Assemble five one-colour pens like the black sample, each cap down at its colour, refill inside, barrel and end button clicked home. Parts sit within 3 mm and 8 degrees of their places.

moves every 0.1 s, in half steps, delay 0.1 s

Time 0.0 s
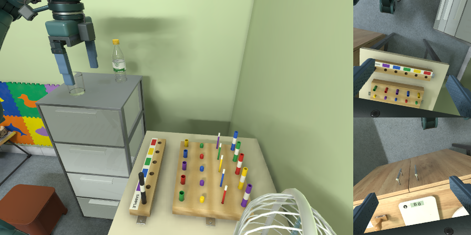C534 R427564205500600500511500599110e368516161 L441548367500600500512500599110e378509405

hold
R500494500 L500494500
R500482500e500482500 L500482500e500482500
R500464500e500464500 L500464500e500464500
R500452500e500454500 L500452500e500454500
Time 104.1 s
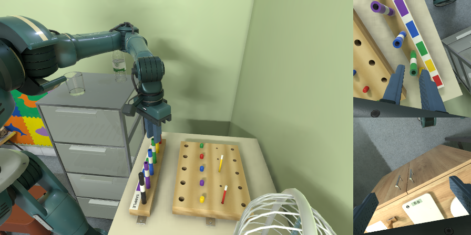C534 R423545224500600500536500593110e354498197 L484597364501600499429501571024e455538434

hold
L517482497
L539466494
L571470485
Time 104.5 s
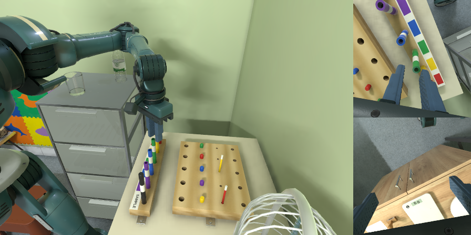C534 R423545224500600500536500593110e354498197 L488594363501600499429501571024e456538433

L596486480e553494460
L611498479e561492449
L615502477500500500500
L613504477
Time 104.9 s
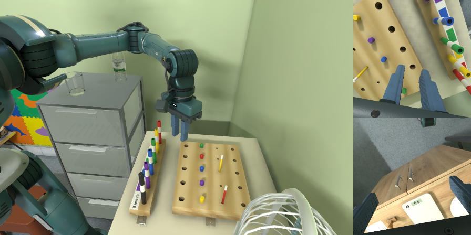C534 R423545224500600500536500593110e354498197 L510592359500600499429501571024e468537422

L611506479
L606516480
L594524480
L563534487
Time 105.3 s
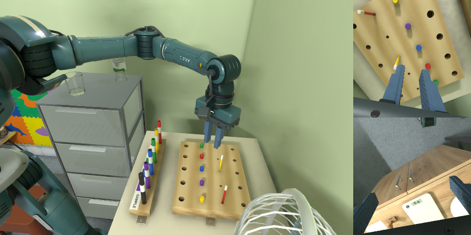C534 R423545224500600499536500593110e354498197 L532595355499600499429500571024e479538408

L531538495
L510526500
hold
L500502500
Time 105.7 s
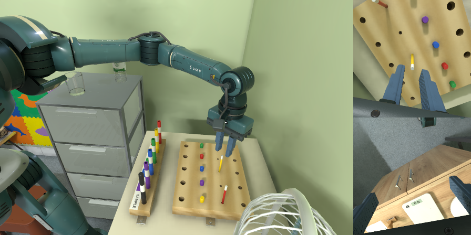C534 R423545224500600499536500593110e354498197 L536600354500600499429501571024e480540405

hold
hold
hold
L500516500
L500530500500500500490
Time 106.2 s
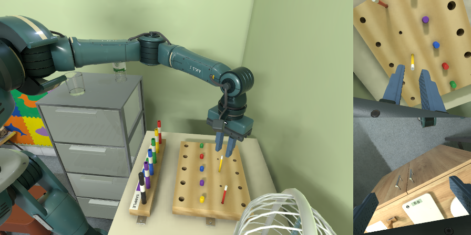C534 R423545224500600500536500593110e354497197 L536601354500600499429501571024e480541405

L500532500
L500520500
L500510500
hold
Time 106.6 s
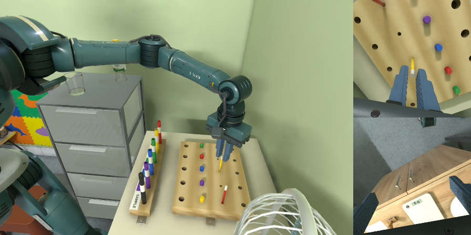C534 R423545224500600500536500593110e354498197 L535606354500600499429501571014e480543405

hold
L500500500500500500486
hold
hold
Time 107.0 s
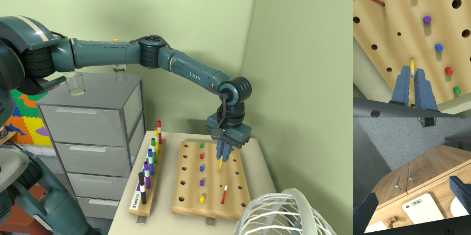C534 R423545224500600500536500593110e354498197 L536607354500600499429501571005e480543405

hold
hold
hold
L500470500
L498438502
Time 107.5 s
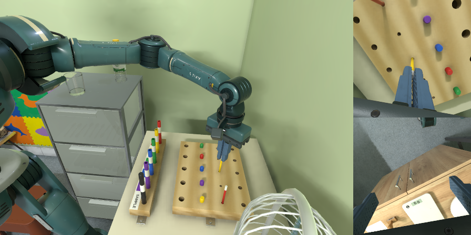C534 R423545224500600500536500593110e354498197 L536605354500600499429501571004e480542405

L480422509
L461426518
L439432529
L422440536e456476562
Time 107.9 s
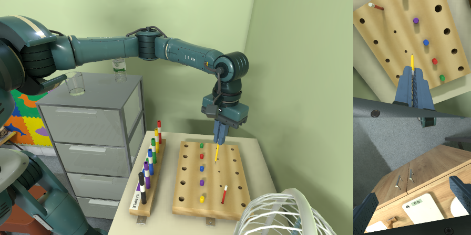C534 R423545224500600500536500593110e354498197 L528589357501600499429501571004e476537413

L411448541e447480567
L407452540e444486564
L409452541
L409450541
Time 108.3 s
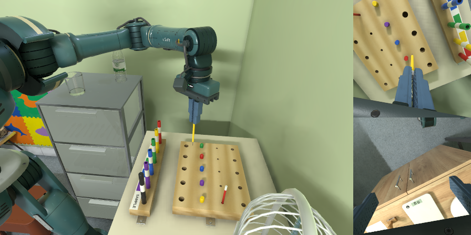C534 R423545224500600500536500593110e354498197 L509578366501600499429502571004e464533426

L406452542
L409458541
L418470536
L430486532
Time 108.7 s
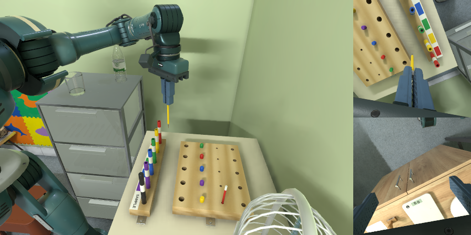C534 R423545224500600500536500593110e354498197 L491569374501600499429501571004e451534436

L456508520
L480524509
L496522501
L500510500
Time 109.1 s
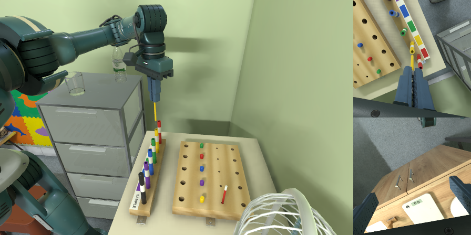C534 R423545224500600500536500593110e354498197 L485572377500600499429501571004e445535439

hold
L500500500
hold
L502510500
L502520500
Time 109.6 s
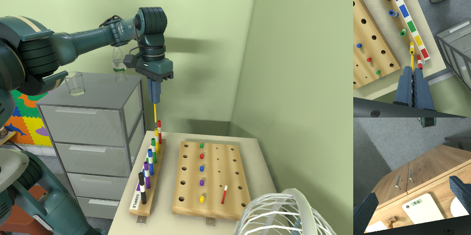C534 R423545224500600500536500593110e354498197 L485573377500600499429501571004e445535439

L500524500
L500528500
L500542500
L500558500
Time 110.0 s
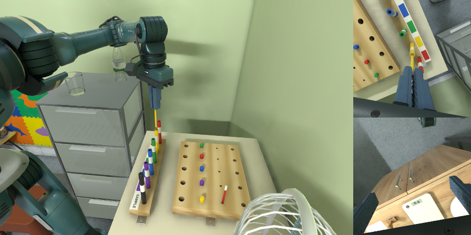C534 R423545224500600500536500593110e354498197 L485579377500600499429501571004e444535440

L500572500
L500576500
L500562500
L500542500
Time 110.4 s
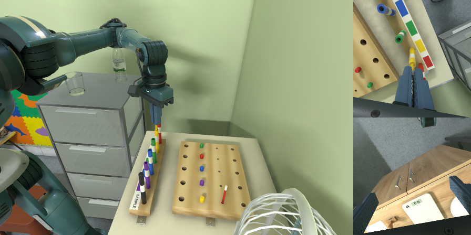C534 R423545224500600500536500593110e354498197 L485594377500600499429501571004e443536440

L500522500
L500512500
hold
hold
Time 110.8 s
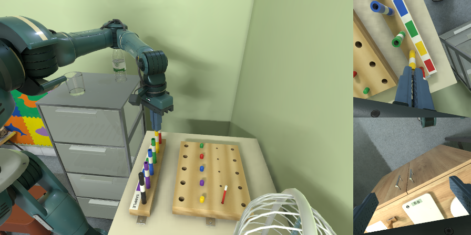C534 R423545224500600500536500593110e354498197 L485597377500600499429501571004e443537440

hold
L500498500500500500520
hold
hold
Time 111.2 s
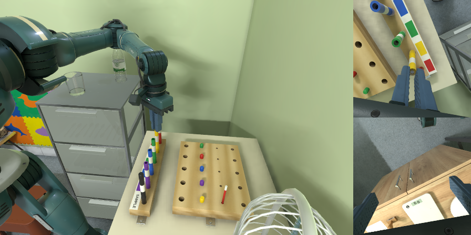C534 R423545224500600500536500593110e354498197 L485597377500600499429501571018e443537440

hold
hold
hold
hold
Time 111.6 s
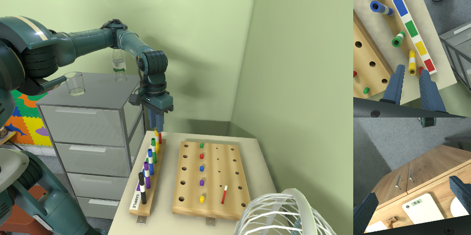C534 R423545224500600500536500593110e354498197 L485597377500600499429501571024e443537440

hold
hold
hold
L510484489
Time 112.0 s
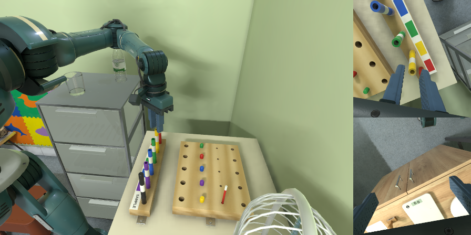C534 R423545224500600500536500593110e354498197 L485597377500600499429501571024e443537440

L524468475
L546470452
Re498500500 L563484435e585494448
L572494424
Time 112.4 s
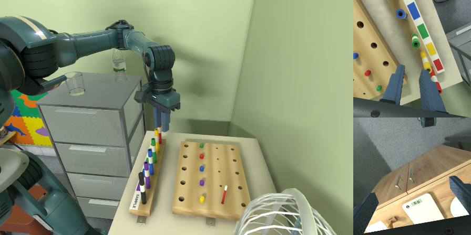C534 R423545224500600499536500593110e354498197 L493592368500600499429501571024e455536433

L574498424
L572504424
L573504422
L573504422
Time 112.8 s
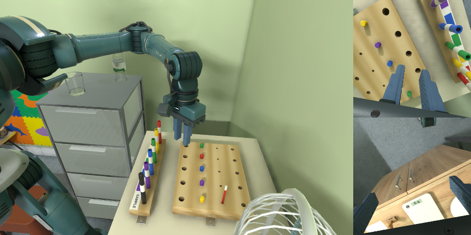C534 R423545224500600499536500593110e354498197 L509592352500600499429500571024e472536418

L575504423
L574504424
L572508424
L568516430
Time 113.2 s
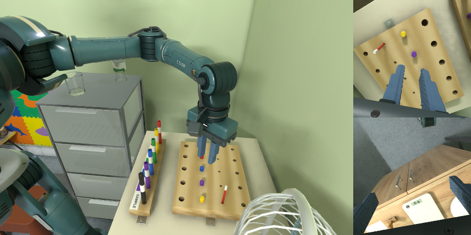C534 R423545224500600499536501593110e354498197 L525593335499600499429500571024e483537399

L558524440
L538532461
L519536485
L506524499
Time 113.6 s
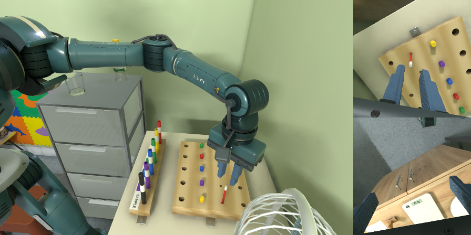C534 R423545224500600499536500593110e354498197 L533599326500600499429500571024e487540386

L500510500
Le500494502
hold
hold
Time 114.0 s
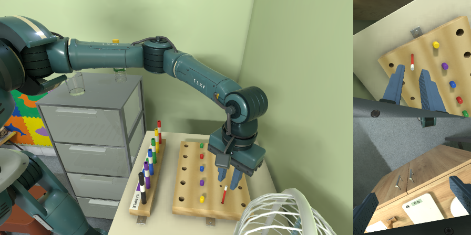C534 R423545224500600500536500593110e354497197 L533600326500600499429501571024e487539386

L500516500
L502532500500500500490
L502532500
L500520502
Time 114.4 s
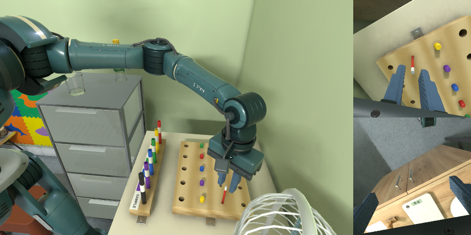C534 R423545224500600500536500593110e354497197 L533605326500600499429501571014e487541386

L500510500
L500504500
hold
L500500500500500500486
hold
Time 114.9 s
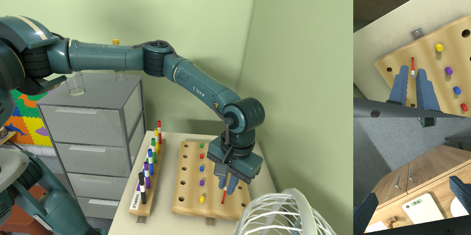C534 R423545224500600500536500593110e354497197 L533607326500600499429501571014e487542386

hold
hold
hold
hold
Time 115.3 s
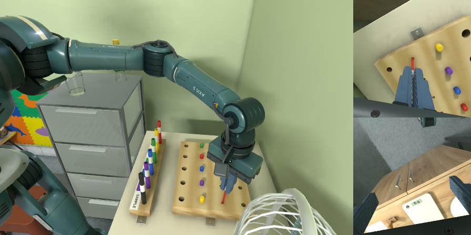C534 R423545224500600500536500593110e354497197 L533607326500600499429501571004e487542386

L500470500
L497442504
L487426516
L475432533
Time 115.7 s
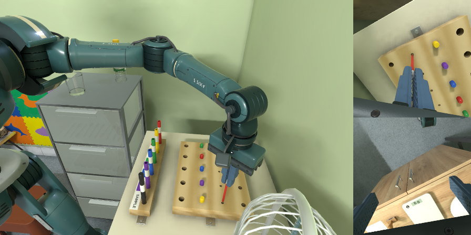C534 R423545224500600500536500593110e354497197 L532597328500600499429501571004e487538388

L461440555
L447450571
L439460580
L439464582
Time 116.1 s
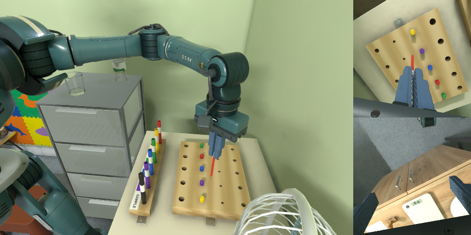C534 R423545224500600500536500593110e354497197 L522585341501600499429501571004e480534405

L438464584
L437464583
L437464583
L437464581
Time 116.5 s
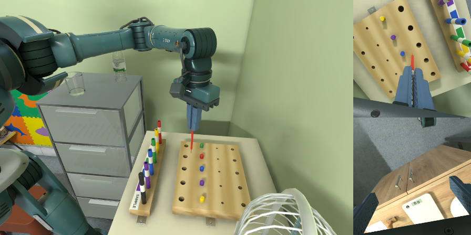C534 R423545224500600500536500593110e354497197 L509578359501600499429501571004e468533422

L439464582
L438466584
L437466583
L437470581
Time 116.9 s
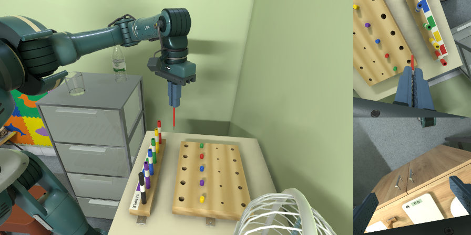C534 R423545224500600500536500593110e354497197 L496570376501600499429501571004e452534435

L444480574
L454496562
L472516538
L487528516
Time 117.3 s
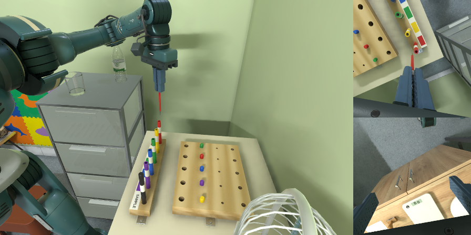C534 R423545224500600500536500593110e354497197 L486569389501600499429501571004e437536442

L497522504
hold
hold
hold
L502510500
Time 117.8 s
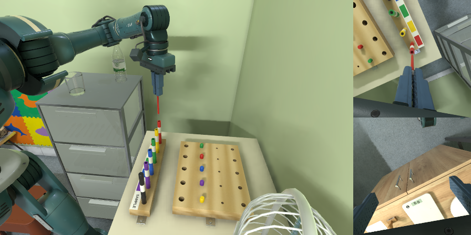C534 R423545224500600500536500593110e354497197 L486572389500600499429501571004e436536443

L502520500
L502524500
L502528500
L500542500e491506503
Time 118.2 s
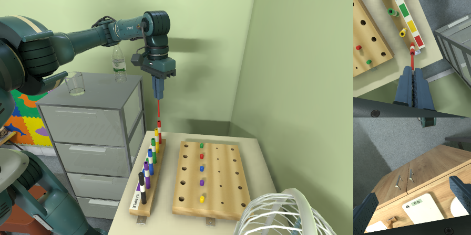C534 R423545224500600500536500593110e354497197 L486577389500600499429501571004e435536443

Re500504500 L500558500e490510502
L500574500
L500578500
L500564500
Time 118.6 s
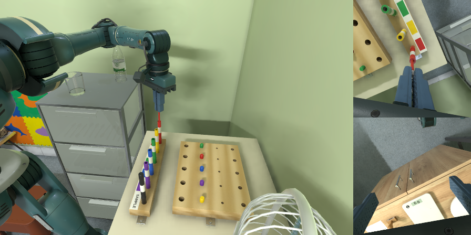C534 R423545224500600499536500593110e354498197 L486591389500600499429500571004e434537444

L500542500
L500522500
L500510500
L500504500
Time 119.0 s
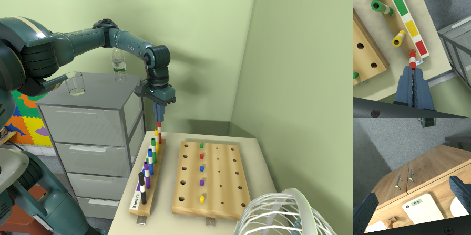C534 R423545224500600500536500593110e354498197 L486597389500600499429501571004e434537444

hold
hold
hold
L500500500500500500520
hold
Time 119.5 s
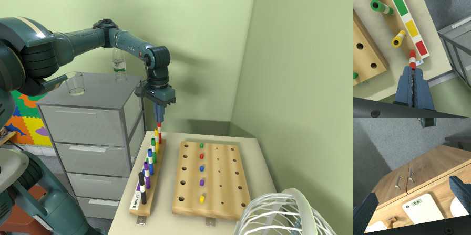C534 R423545224500600500536500593110e354498197 L486597389500600499429501571005e434537444

hold
hold
hold
hold
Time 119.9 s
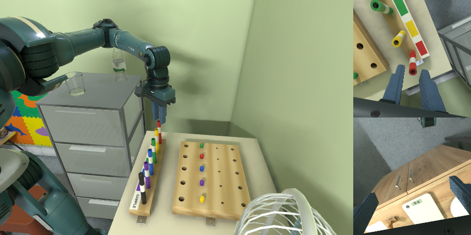C534 R423545224500600500536500593110e354498197 L486597389500600499429501571024e434537444

hold
hold
hold
hold
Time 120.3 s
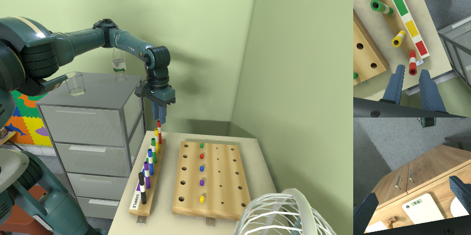C534 R423545224500600500536500593110e354498197 L486597389500600499429501571024e434537444

L510484487500500500504
L521472471
L539482443
L554502423
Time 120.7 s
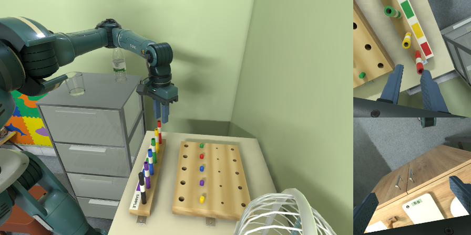C534 R423545224500600499536500593110e354498197 L491594383500600499429501571028e441537441

L564516413e606496446
L564522411e599494438
L562524410e592496431
L562524412e584502426
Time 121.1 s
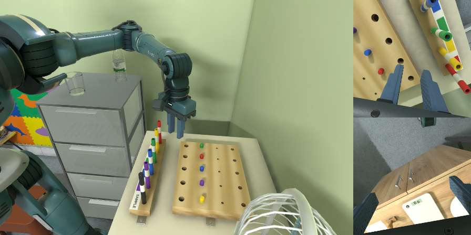C534 R423545224500600500536500593110e354497197 L504598365500600499429500571028e463536428

L564524413e575504423
L562528414
L557540422
L547552434
